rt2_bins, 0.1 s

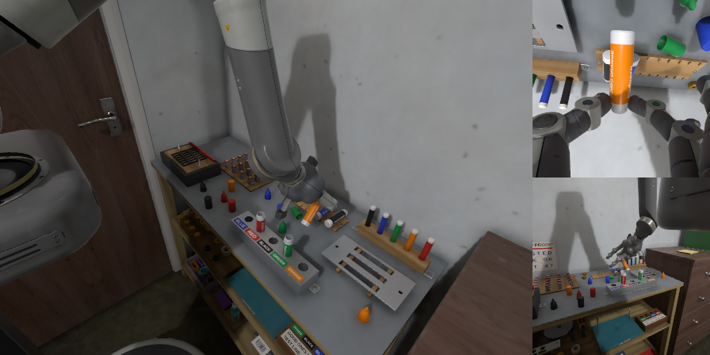R 645 -105 130, 66 2 -75, -4 100 0, 17, tips 0 -23 175, 30 96 176, 0 17 177, -30 95 176. Base. Camera 145 -430 584, 57 61 -55, 74 -67 2

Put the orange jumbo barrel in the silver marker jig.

0 118 123 131 129 114 130 251 128 128 128 128 128 128 128 128 128 128 128 128 128 128 128
